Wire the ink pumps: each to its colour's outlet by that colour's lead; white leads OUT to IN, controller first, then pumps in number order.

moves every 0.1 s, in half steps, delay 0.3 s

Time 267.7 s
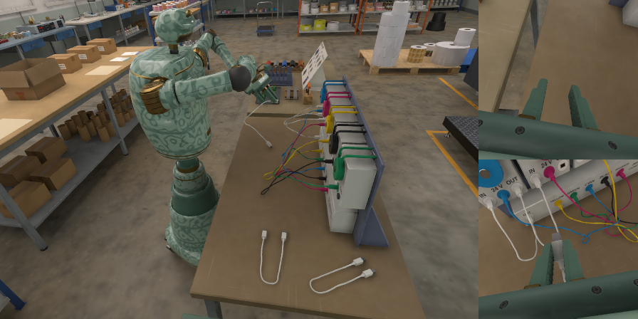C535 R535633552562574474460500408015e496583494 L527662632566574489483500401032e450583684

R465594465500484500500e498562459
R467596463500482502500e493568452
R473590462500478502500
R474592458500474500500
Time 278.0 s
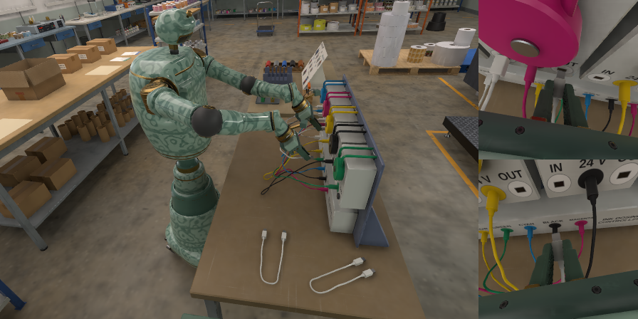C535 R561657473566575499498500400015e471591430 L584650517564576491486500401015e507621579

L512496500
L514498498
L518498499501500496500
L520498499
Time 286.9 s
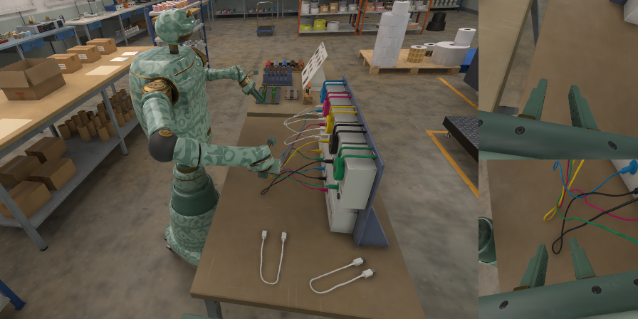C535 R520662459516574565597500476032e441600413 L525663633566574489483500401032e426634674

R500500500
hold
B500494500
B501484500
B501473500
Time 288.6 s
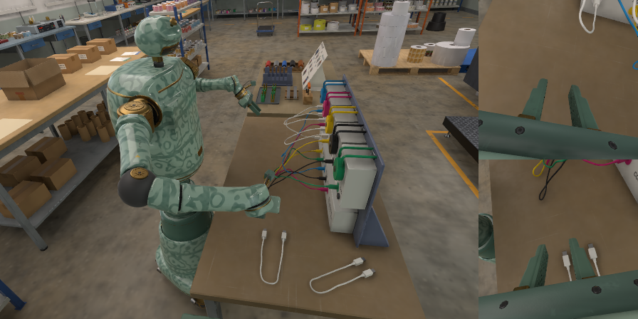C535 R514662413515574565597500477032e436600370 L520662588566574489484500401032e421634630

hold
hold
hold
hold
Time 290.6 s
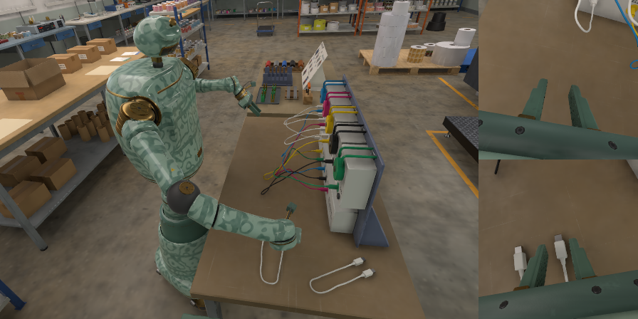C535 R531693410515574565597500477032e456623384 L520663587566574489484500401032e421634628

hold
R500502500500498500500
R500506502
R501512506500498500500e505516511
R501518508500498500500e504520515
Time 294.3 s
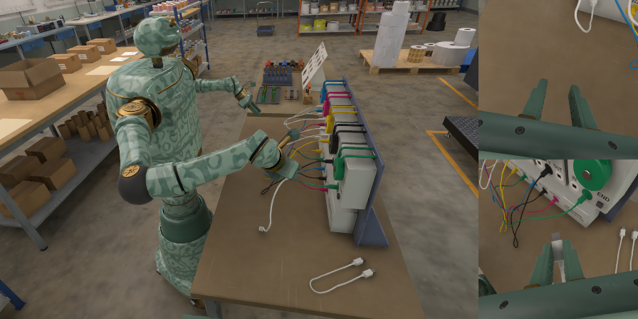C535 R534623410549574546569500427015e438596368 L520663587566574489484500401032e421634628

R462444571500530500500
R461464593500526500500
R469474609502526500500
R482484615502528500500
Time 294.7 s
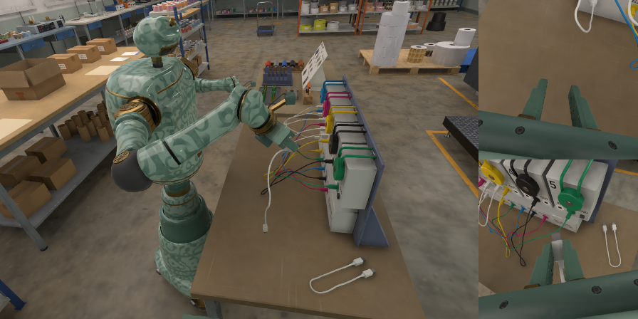C535 R532602414560574530544500410015e437587368 L520663587566574489484500401032e421634628

R492488618502530500500e577438553
R499492621500530500500e587426573
R505494622500530500500e588420591
R509496620502530500500
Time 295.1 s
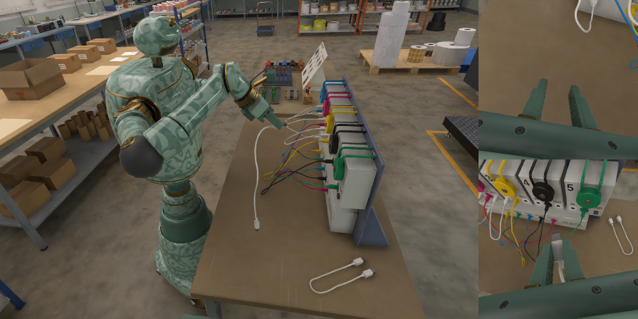C535 R525596435565574517526500403015e445579373 L520663587566574489484500401032e421634628

R514498617502530500500
R518498616502530500500
R522500618502532498500
R526504617500532498500
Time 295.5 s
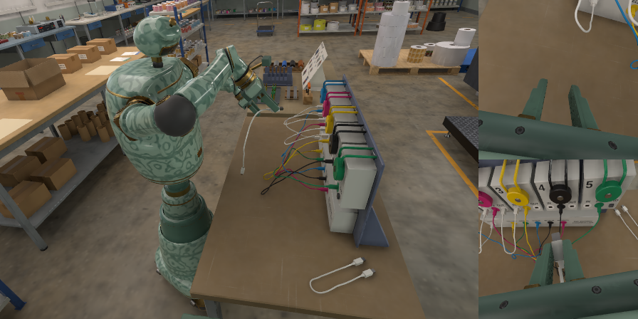C535 R526595460567574502504499400015e463563391 L520663587566574489484500401032e421634628

R529506607500528498500
R519504569502516498500
R507502525
R500500498502500500500
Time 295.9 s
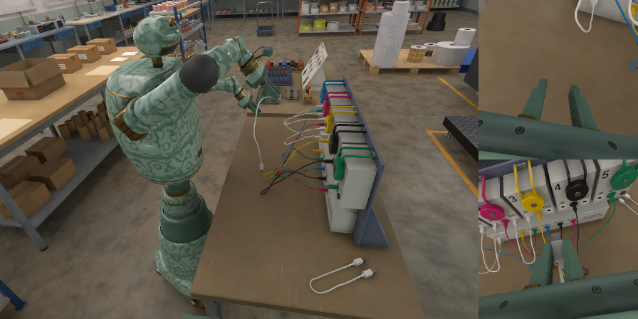C535 R530596484566574487481499402015e474550421 L520663587566574489484500401032e421634628

hold
hold
hold
hold
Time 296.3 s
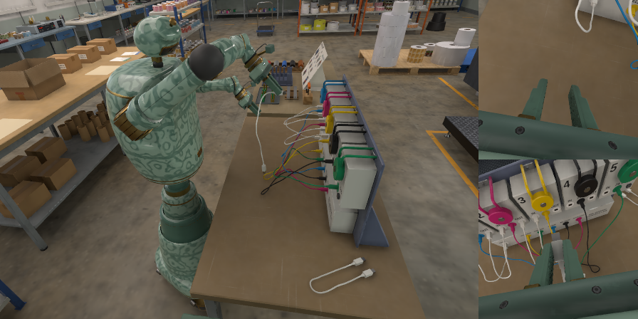C535 R533597493565574482474500403015e476549433 L520663587566574489484500401032e421634628

hold
R526506534500512500500
R552516572500522500500
R561526581500522500500
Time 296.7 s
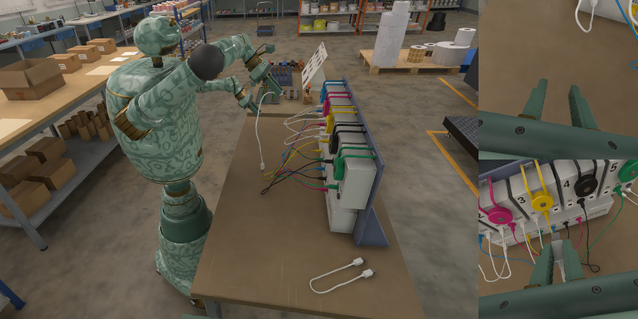C535 R533597493565574482474500404015e476549433 L520663587566574489484500401032e421634628

R553534566500516498500
R529540534500510498500
R506546515
R487550506
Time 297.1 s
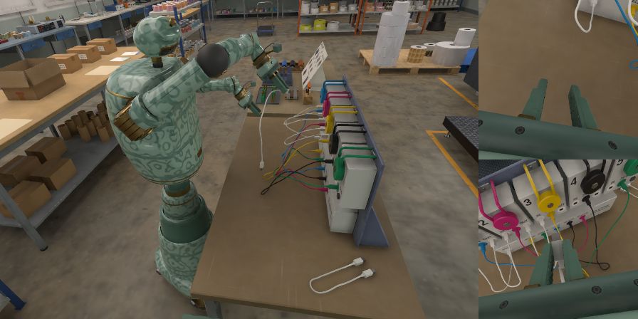C535 R541600504561575475462499407015e479553451 L520663587566574489484500401032e421634628

R473556504
R460562500
R446568498
R438572495
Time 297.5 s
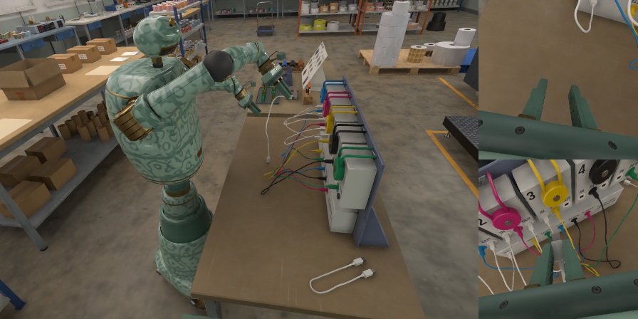C535 R544610509561574472458500409015e481560459 L520663587566574489484500401032e421634628

R438574493500498500500e507512495
R445580486500494502500
R452586479500492502500
R459592472500488500500
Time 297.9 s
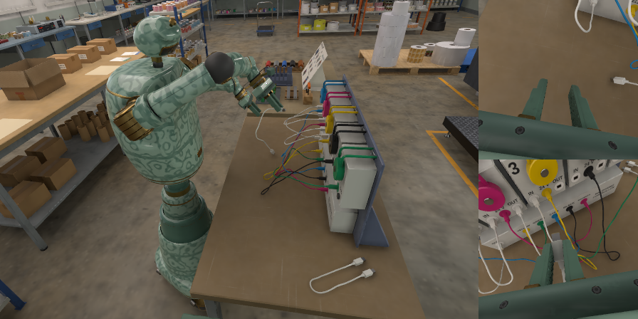C535 R534624509561574472458500409015e482561457 L520663587566574489484500401032e421634628

R462596468500486500500
R464596467500486502500
R465596465500484502500e522560471
R467596463500482500500e525580453 Le502500500
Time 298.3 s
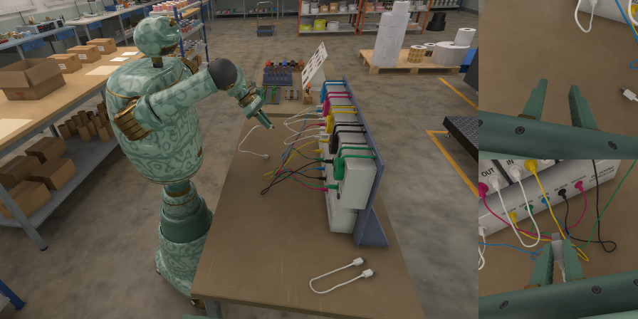C535 R524642505563574476464500407015e484565455 L520663587566574489484500401032e421634628

R469596459500478500500e523600437
R474594458500476502500e514618415
R478590455500474502500e499626403
R478586453500472500500e483624395
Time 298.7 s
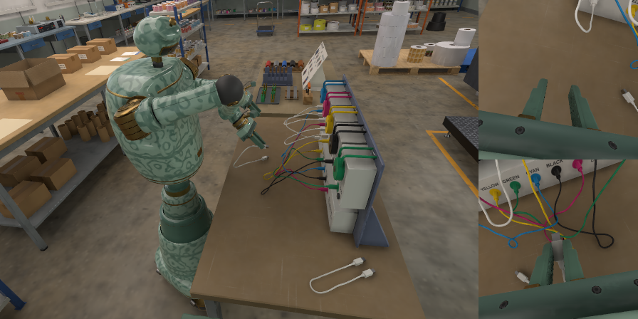C535 R516662498565574483475500403015e489578449 L520663587566574489484500401032e421634628

R481580451500470500500e466610394
R483564447500470500500e456582397
R485550445500470500500e453552401
R489536448500472500500e454528411
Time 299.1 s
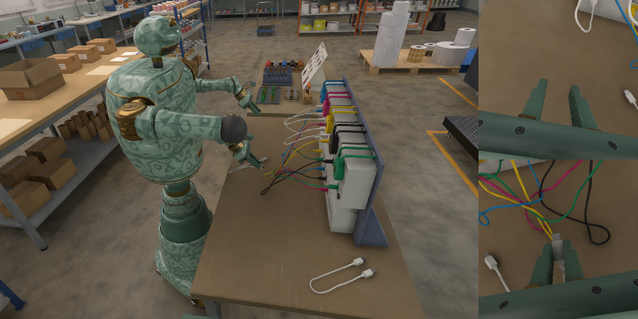C535 R512681488566575495493500400015e489603429 L520663587566574489484500401032e421634628

R495528453500474498500e458514425
R497516467500482500500e467508447
R497508481500490500500e480506469
R499502494e490504488
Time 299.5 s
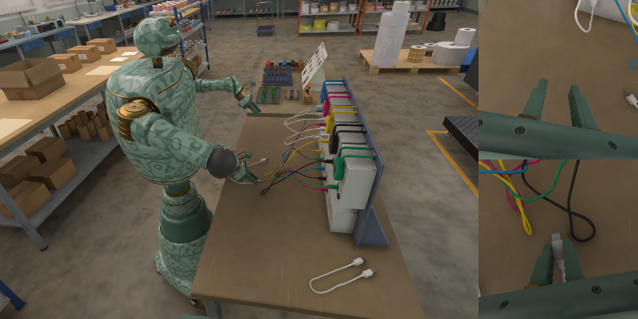C535 R509692477566575509514500401015e480616409 L520663587566574489484500401032e421634628

hold
hold
hold
hold
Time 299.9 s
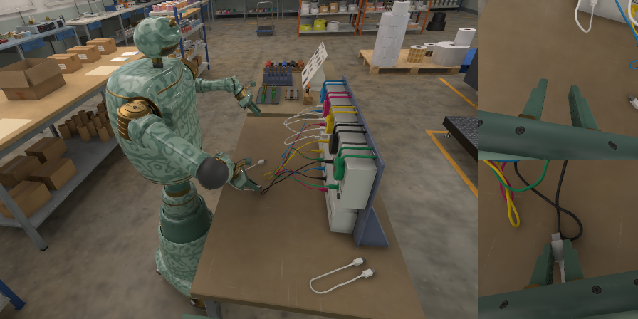C535 R509695473565574516523500403015e475617401 L520663587566574489484500401032e421634628

hold
hold
hold
hold
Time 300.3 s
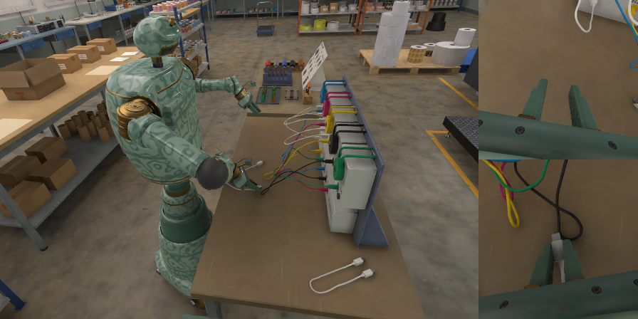C535 R509695473565574515523500403015e475617401 L520663587566574489484500401032e421634628

hold
hold
hold
hold
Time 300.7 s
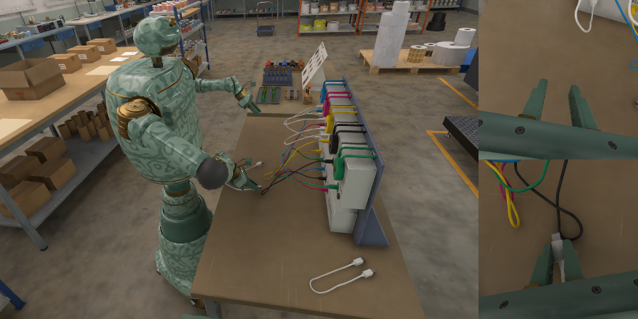C535 R509695473565574515523500403015e475617401 L520663587566574489484500401032e421634628

hold
hold
hold
hold
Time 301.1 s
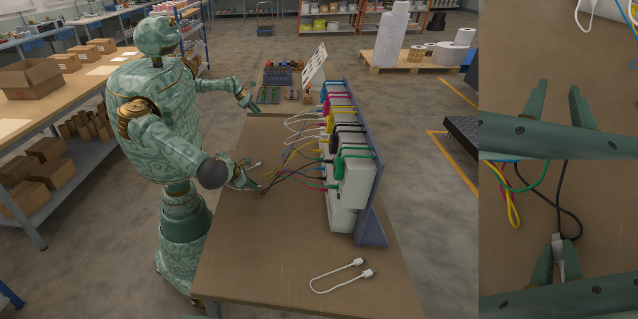C535 R509695473565574515523500403015e475617401 L520663587566574489484500401032e421634628

hold
hold
R498496500 L503506496500496502500
R500492498 L510514489501488504500
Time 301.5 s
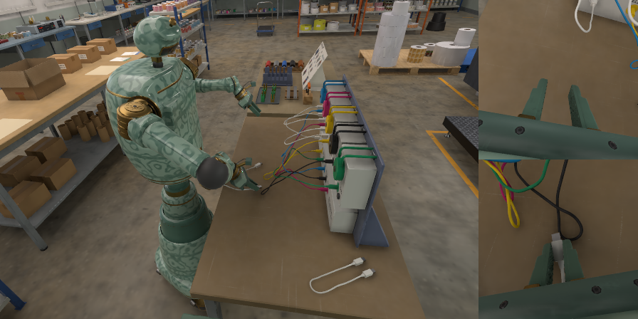C535 R509695473565574515523500403015e475617401 L520663587566574489484500401032e421634628

R505484495 L524536473501474510500
R510484487 L534554456500460514500e603548472
R520498474 L541562441502452516500e614582433
R525512465e485496476 L539558423500454516500
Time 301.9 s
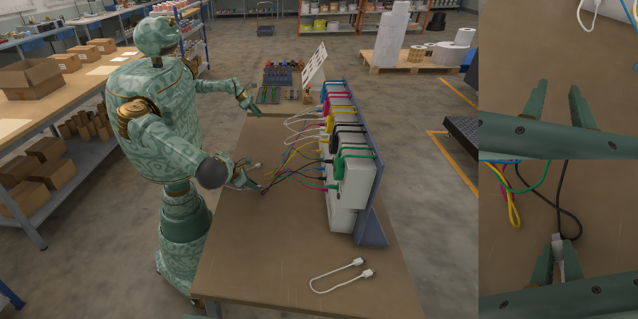C535 R509693473565574515523500403015e475617401 L521665585565576493490500401032e423635628

R520514471e481506477 L522536404498474514500
R509510481e484510484 L497514395499498510500
R503502492e491506493 L466494396499522508500
L443482401499536508500
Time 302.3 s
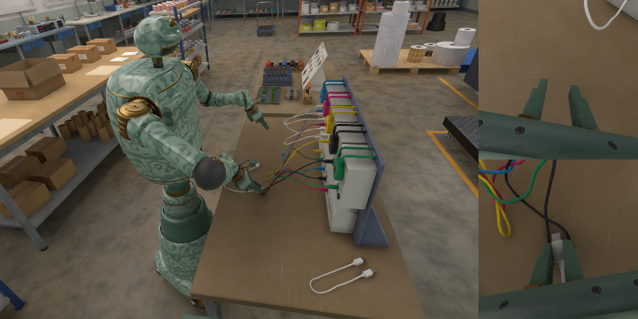C535 R513694467565574515523500403015e474615398 L529678573555583512522500403032e445650615

L429482405497534508500
L428490409497522504500
R500500500 L444502409501498496500
L464512408502474488500e486548387
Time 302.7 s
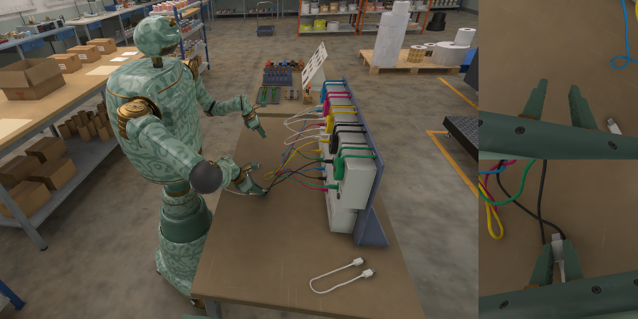C535 R514695466565574515523500403015e471616395 L522677552551586504507501400032e452659601

L487518407503454482500e488542371
L500522415505446478500e490528369
L504528430507450479500e495512394
L504538444507460481500
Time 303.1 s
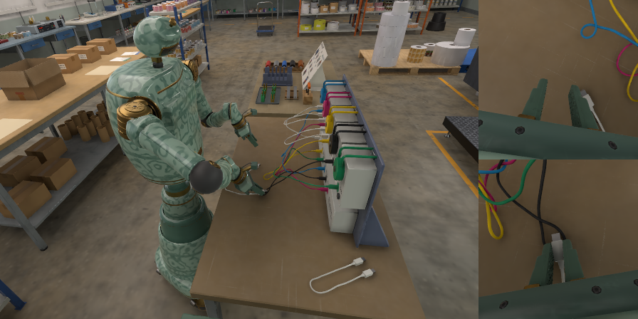C535 R514695466565574515523500403015e472616395 L512678533554584508514500401032e449667584

L504552468504476486500
L502558488503488494500
L500544500
L500526502
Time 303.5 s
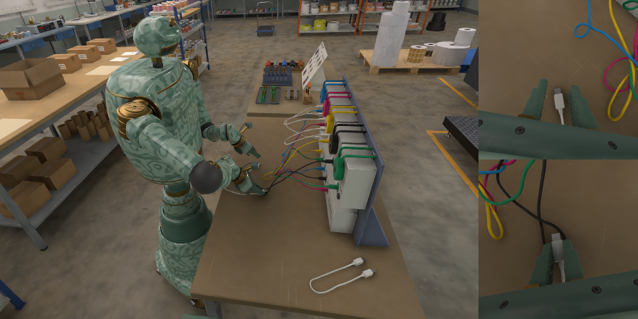C535 R514695466565574515523500403015e472616396 L513685519558575531546500411032e448671561

L500510502
hold
hold
L498504498498504500506
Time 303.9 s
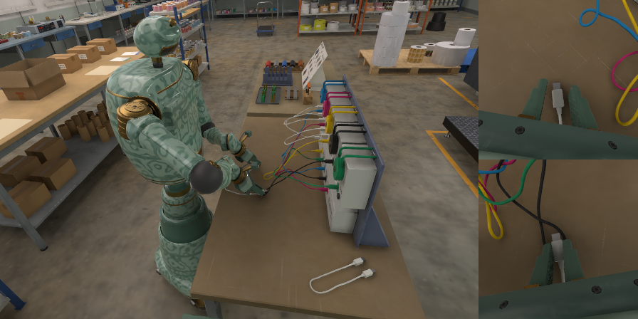C535 R514695466565574515523500403015e472616396 L513693518558574533549500413032e449671561

L497508494498508500500
L495514491500512500500
L493520491500512500500
L497522495e514496518
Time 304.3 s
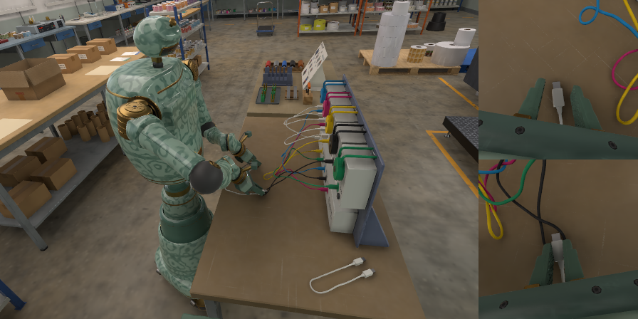C535 R514695466565574515523500403015e472616395 L513694518559574531547500412038e449671562

L498520498
L500514500
hold
L498502500
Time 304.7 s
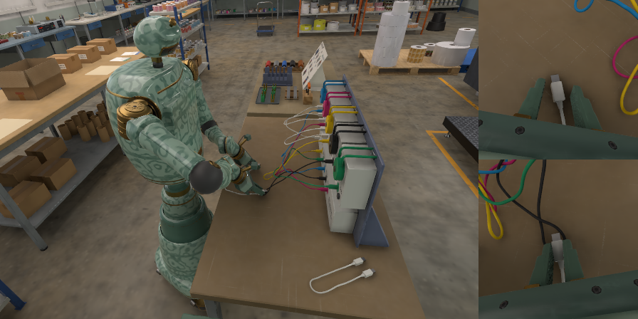C535 R514695466565574515523500403015e472616395 L512698516561574528542500409038e451670566

L498502500500500500462
hold
hold
hold
